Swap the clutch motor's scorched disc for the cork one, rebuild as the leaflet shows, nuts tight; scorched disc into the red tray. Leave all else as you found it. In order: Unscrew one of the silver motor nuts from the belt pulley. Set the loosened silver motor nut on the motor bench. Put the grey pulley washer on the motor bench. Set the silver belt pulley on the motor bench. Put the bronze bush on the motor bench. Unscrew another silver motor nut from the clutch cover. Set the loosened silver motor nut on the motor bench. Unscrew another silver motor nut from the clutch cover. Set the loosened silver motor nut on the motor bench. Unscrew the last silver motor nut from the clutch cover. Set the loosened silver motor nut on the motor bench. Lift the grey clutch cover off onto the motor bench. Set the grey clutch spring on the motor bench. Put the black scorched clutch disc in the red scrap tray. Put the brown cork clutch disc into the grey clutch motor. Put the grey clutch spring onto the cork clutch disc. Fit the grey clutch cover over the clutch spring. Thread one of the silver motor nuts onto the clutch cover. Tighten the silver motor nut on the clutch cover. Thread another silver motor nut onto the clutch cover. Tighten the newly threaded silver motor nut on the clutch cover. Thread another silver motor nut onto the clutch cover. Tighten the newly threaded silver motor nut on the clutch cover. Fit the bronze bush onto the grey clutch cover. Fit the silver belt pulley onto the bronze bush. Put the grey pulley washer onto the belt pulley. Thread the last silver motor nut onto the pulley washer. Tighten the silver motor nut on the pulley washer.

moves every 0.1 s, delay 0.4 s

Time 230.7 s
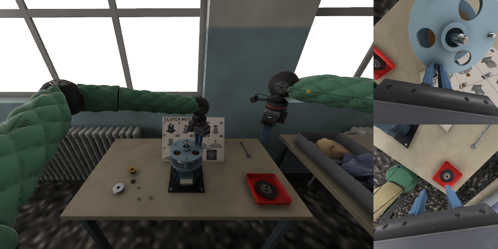C531 R579588369500600500565500576047e675533288 L513622401500600500439500579012e396539358 E500530

L498498499500553500500
L498498499500554500500e506509503
L498498499500553500500
L498498499501553500500e504508502
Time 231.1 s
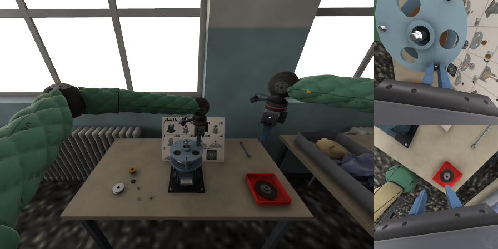C531 R579588370500600500565500576047e675533288 L513622401500600500516500599012e396543358 E500530

L498498499501554500500
L498498499500554500500e504508502
L498498499500553500500
L498498499501548500500e507507503
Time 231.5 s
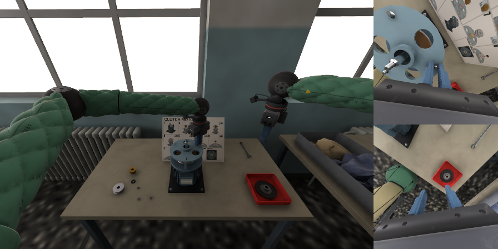C531 R579588370500600500565500576047e675533288 L513622401500600499583500555012e395545359 E500530

L498498499501530500500
L498498499500510500500
hold
hold
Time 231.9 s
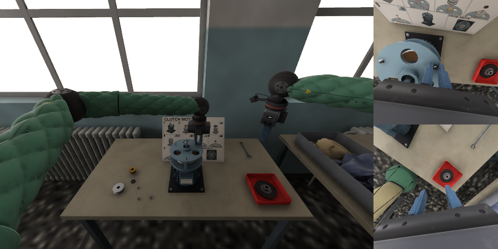C531 R579588370500600500565500576047e675533288 L513622401500600500598500478014e395547359 E500530

L498498499500500501512
hold
hold
hold
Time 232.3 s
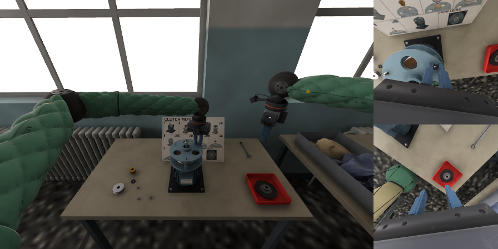C531 R579588370500600500565500576047e675533288 L513622401500600500592499462014e395547359 E500530

L500496499
L500486499
L499474498
L499466498
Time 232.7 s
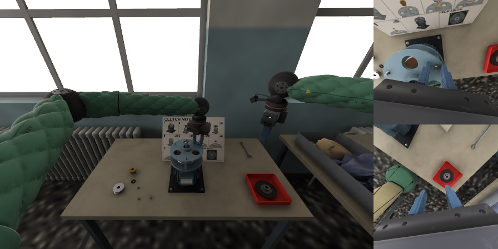C531 R579588370500600500565500576047e676533288 L513622402500600500592500462026e395547359 E500530

L498463498500497499500e503485499
L492465495500488500500
L484471491500478500500
L469484483500471500500e474492489
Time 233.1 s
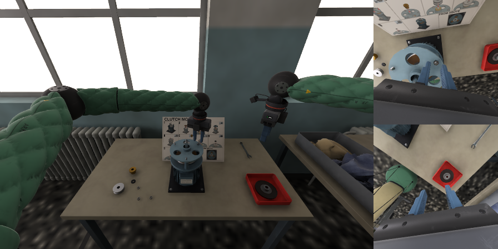C531 R579588370500600500565500576047e676533288 L513614401499600500592500462026e395544358 E500530

L454497476500468500500e460495483
L447506471500467500500e455502480
L447509470500466500500e455505478
L447511470499466500500e454506475
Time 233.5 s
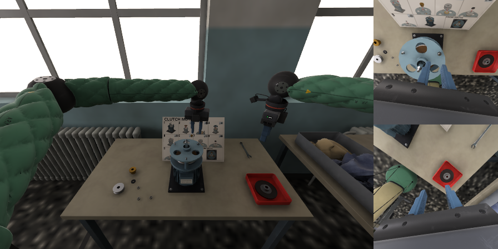C531 R579588370500600500565500576047e675533288 L508601399500600500599500485026e391536356 E500530

L446512470499466500500e454507472
L447514470500466500500e454508469
L446517470500465500500e456511467
L449520472499467500500e460515468
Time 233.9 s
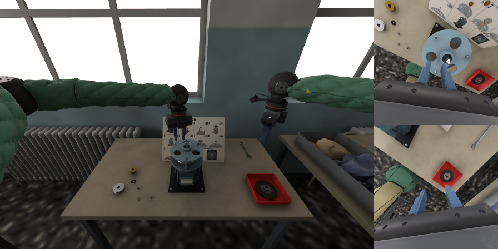C531 R579588370500600500565500576047e676533288 L486604387500600500593500535026e370535346 E500530

L450526473499466500500e462517467
L455533475500466500500e467519469
L459540477499466500500e472523472
L465547480499466500500e478526477
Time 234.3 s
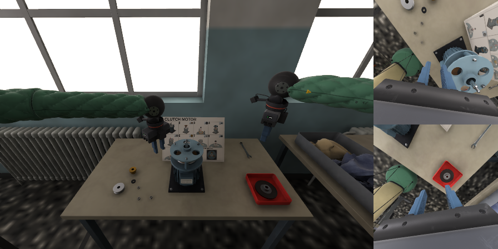C531 R579588370500600500565500576047e676534288 L463611374500600501563499578026e348537331 E500530

L471552484500466500500e484525483
L478555488500466500500
L485557491500466500500
L491558494500469500500
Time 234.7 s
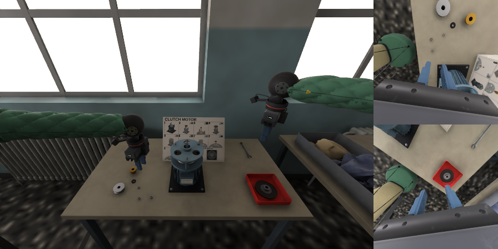C531 R580588370500600500565500576047e677534289 L444627365501600500516500599026e332545316 E500530

L495557497500473500500e507526509
L499543498500485500500
L500529498
L500514498
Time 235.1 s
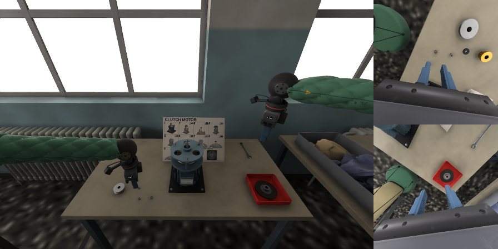C531 R580588370500600500565500576047e677534289 L436653360501600500465500594026e326557310 E500530

hold
hold
hold
hold
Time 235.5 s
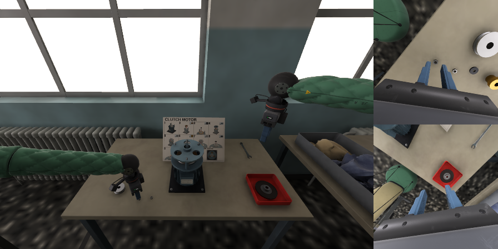C531 R580588370500600500565500576047e677534288 L435671359500600499448501585026e328566312 E500530

hold
L501499500
hold
hold
L500500499
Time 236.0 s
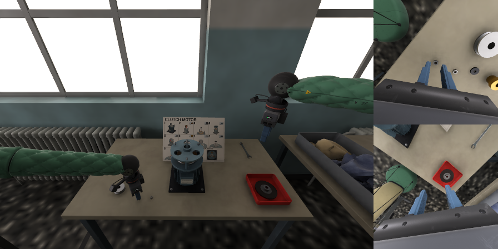C531 R580588370500600500565500576047e677534289 L435671359500600500448500585026e328567312 E500530

L500506499
L500512499
L500514500
L500513500
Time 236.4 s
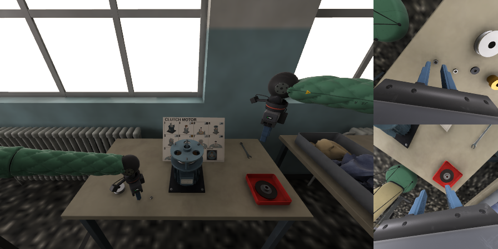C531 R580588370500600500565500576047e677534289 L435671360500600500448500585026e329567313 E500530

L500508499
L500503498500500500474
hold
hold
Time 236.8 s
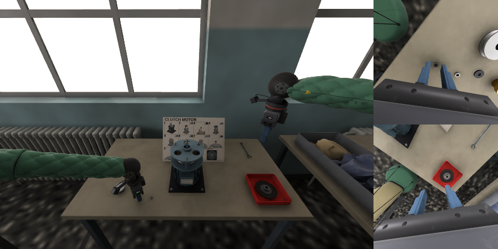C531 R580588370500600500565500576047e677534289 L436676360500600500448501585026e330569314 E500530

hold
hold
hold
L500486500
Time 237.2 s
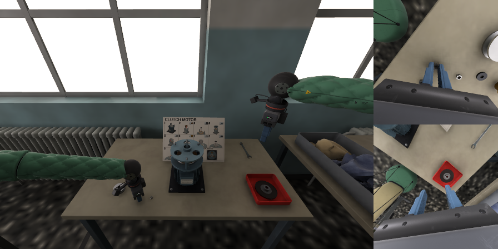C531 R580588370500600500565500576047e677534289 L436678360500600500448501585012e330571314 E500530

L500470499501498500500e498487499
L500453499500486500500e495480496
L500442500500473500500e495481494
L503437502500463500500e496479496
L506437505500457500500e501480501
Re497499506 L512439511499455500500e508480510
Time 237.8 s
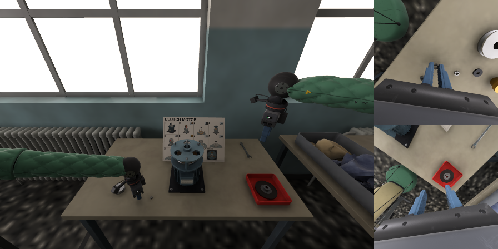C531 R580588370500600500565500576047e677534288 L436674360500600500448500585012e329568313 E500530

L518443516499456500500e515480519
L525447523500455500500e522480527
L531453528500455500500e529480533
L537463533500456500500e536484539
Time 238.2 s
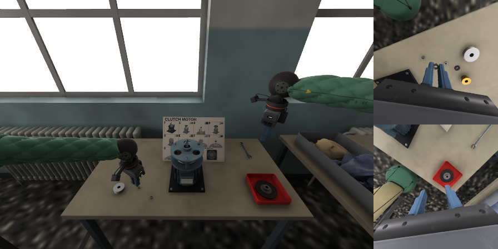C531 R580588370500600500565500576047e677534289 L437646361500600501412500547012e326558310 E500530

L541470537500455500500e540488541
L542479539500455499500e545490541
L543487540501456499500e546494539
L544493540501456500500e551495539
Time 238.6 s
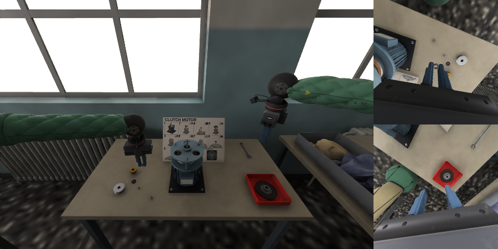C531 R580589370500600500565500576047e677534289 L446626369500600500401500490012e334549319 E500530

L543498539501457500500
L532505529501462500500
L520510518501469499500
L507509508501482499500
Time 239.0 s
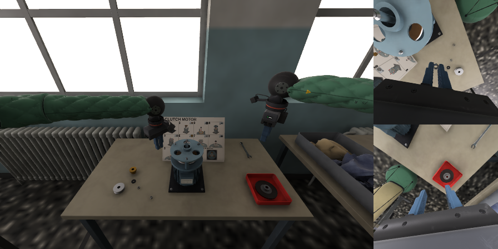C531 R580588370500600500565500576047e676534288 L466614388500600499436499423012e352543336 E500530

hold
L498499499501499500500
hold
hold
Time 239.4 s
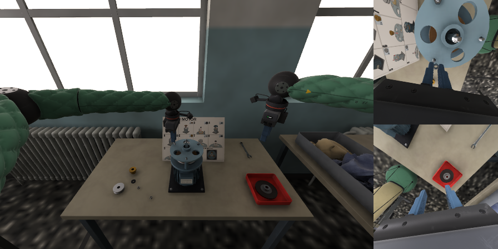C531 R579588370500600500565500576047e676533288 L481615401500600499488499401012e368543346 E500530

L499500500
L498502499
L498505499
L498507499e506504504
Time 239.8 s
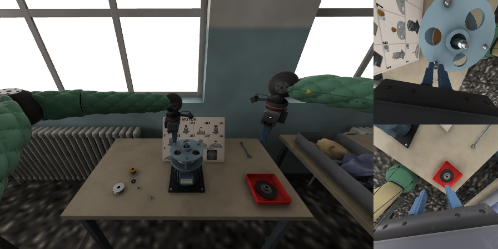C531 R579588370500600500565500576047e676533288 L482616402500600500493500400012e369543347 E500530

L499507499
L500505498
L500505498
hold
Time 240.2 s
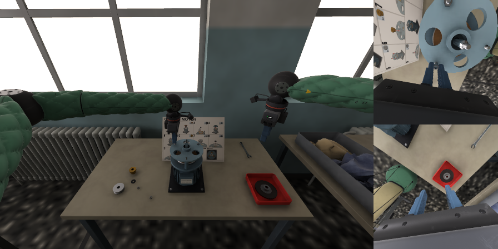C531 R579588370500600500565500576047e676533288 L482618402500600500493500400012e369544347 E500530

hold
hold
L500499499500523500500
L500499499500546500500e504507503
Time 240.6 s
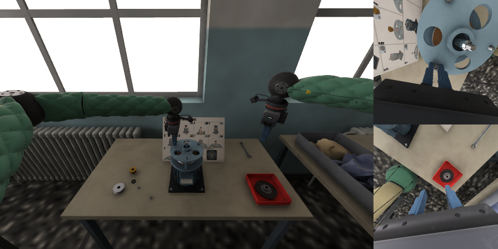C531 R579588370500600500565500576047e676533288 L482621402500600500493500400012e369545348 E500530

L500499499500553499500
L500499499500554499500e504507503
L500499499500556500500
L500499499500556500500e504507503
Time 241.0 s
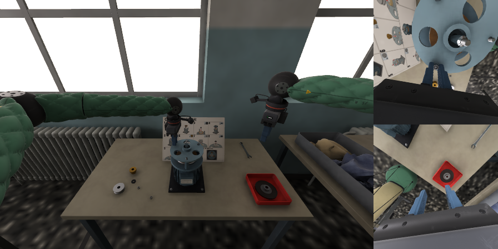C531 R579588370500600500565500576047e676533288 L482621402499600500469500405012e369545348 E500530

L500499499500555500500
L500499499500555500500e504507503
L500499499500555500500
L500499499500556500500e504506503
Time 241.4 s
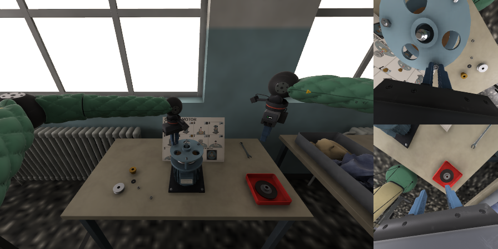C531 R579588370500600500565500576047e676533288 L482621402499600500410500457012e369546347 E500530

L500499499500555500500
L499499499500555500500e505504503
L499499499500554500500
L499499499500554500500
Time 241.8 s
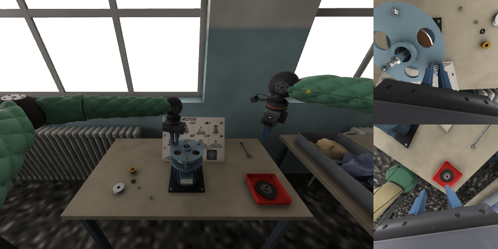C531 R579588370500600500565500576047e676533288 L482621402500600500404499529012e369548347 E500530

L499499499500555500500e504506503
L499499499500553500500
L499499499500554500500e504506503
L499499500500555500500
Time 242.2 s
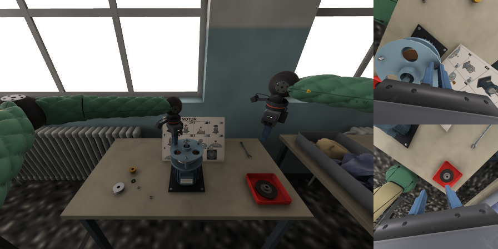C531 R579587370500600500565500576047e676533288 L482620402500600500467500594012e368548347 E500530

L499499500500554500500e505503503
L499499500501555500500
L499499500501554500500
L499498500500554500500e505504503
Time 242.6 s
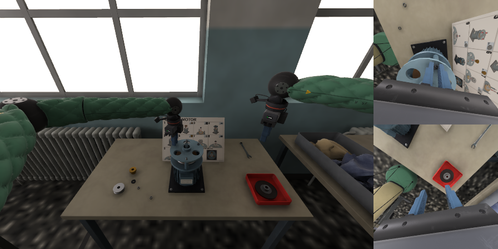C531 R579588370500600500565500576047e676534288 L482622402500600500547500588012e368551347 E500530

L500498500500553500500
L500498500501554499500e505503503
L500498500501552499500
L500498500500536499500
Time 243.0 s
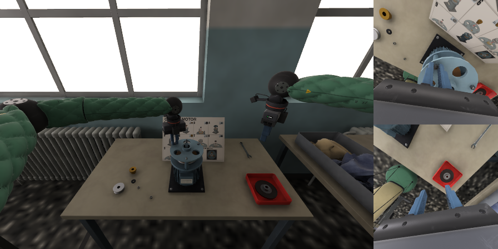C531 R579588370500600500565500576047e676533288 L482621402500600500594501533012e368551348 E500530

L500498500500514500500
hold
hold
L500498500501500499510
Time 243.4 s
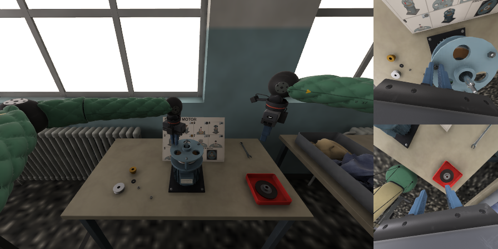C531 R579588370500600500565500576047e676533288 L482621402500600500586500449012e368551348 E500530

L500498500501500499508
hold
hold
L499499498500491500500
L498499498500469500500e505502503
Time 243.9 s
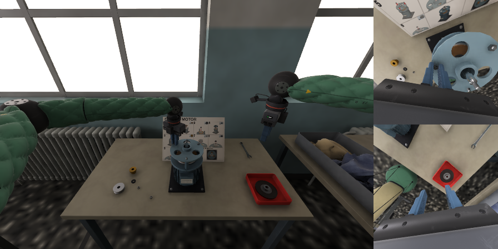C531 R579588370500600500565500576047e676533288 L482621402499600499582500443012e368552348 E500530

L499498498500452500500
L499498499501447500500e505501503
L499499499501446500500e505500503
L499499499500446500500
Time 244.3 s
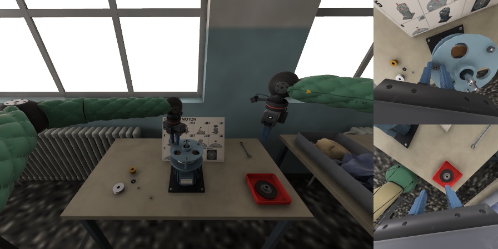C531 R579588370500600500565500576047e676533288 L482621402500600500585500448020e368552347 E500530

L499499499500445499500e505502503
L499499499500445499500
L499498499500445500500e506498503
L499498499500447500500
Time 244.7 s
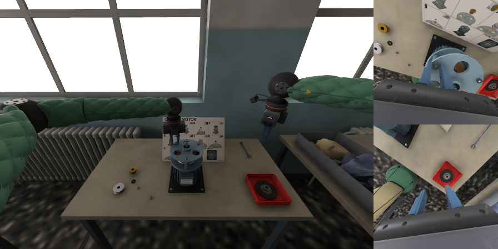C531 R579588370500600500565500576047e676533288 L482621402500600500598500522020e368551347 E500530

L500497499500446500500
L499498499500446500500e505501503
L499499499500446500500
L499499499500446500500e505500503
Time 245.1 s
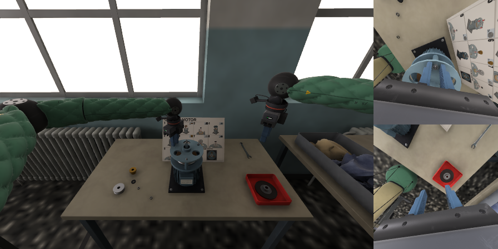C531 R579588370500600500565500576047e676534288 L482622402500600500549500587020e368550347 E500530

L499499498500447500500
L499498499500447499500e505501503
L499499499500446499500
L499498499500446500500e505501503
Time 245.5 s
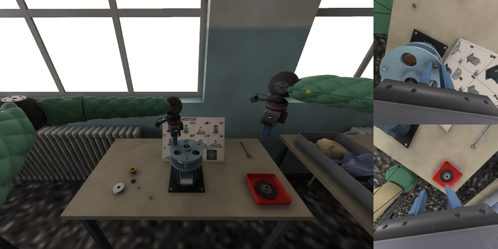C531 R579588370500600500565500576047e676533288 L482621402500600500468500595020e368549347 E500530

L499499498500445500500
L499498499500446500500e506498503
L498499499500445500500
L499498499500446500500
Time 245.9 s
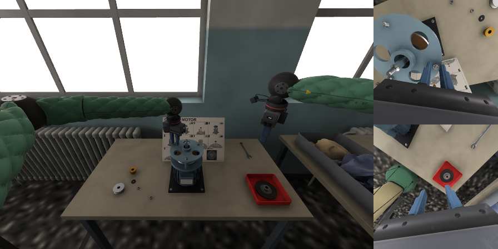C531 R579588370500600500565500576047e676534288 L482621402500600500409500542020e368549347 E500530

L499498499500445500500e505500503
L499498499501446500500
L499498499501446500500e505500503
L499499498500452499480
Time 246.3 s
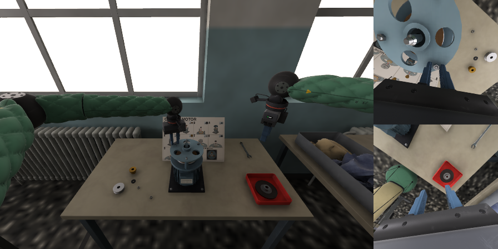C531 R579588370500600500565500576047e676533288 L482621402500600500408500460020e369546347 E500530

L499499499500472499500
L499499499500491500500
hold
L499499499500506500500e505501503
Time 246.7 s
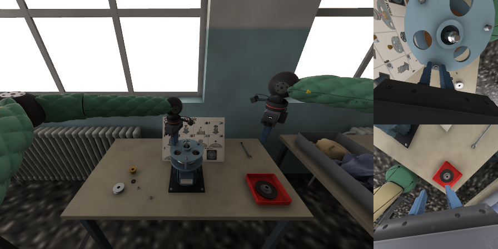C531 R579588370500600500565500576047e676533288 L482621402499600500469500405020e369545347 E500530

L499499499500526500500
L499499499500545500500e504506503
L499499500500553500500
L499499500500555500500e504507503
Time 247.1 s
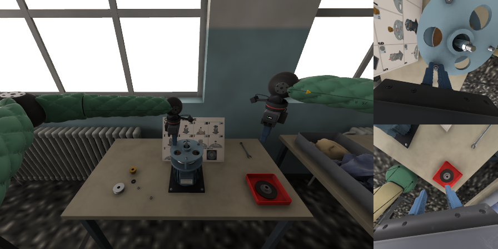C531 R579588370500600500565500576047e676533288 L482621402500600500493500400012e369546348 E500530

L499499500500554500500
L499499500500554500500e505504503
L499499500501554499500
L500499500501555500500e504506503
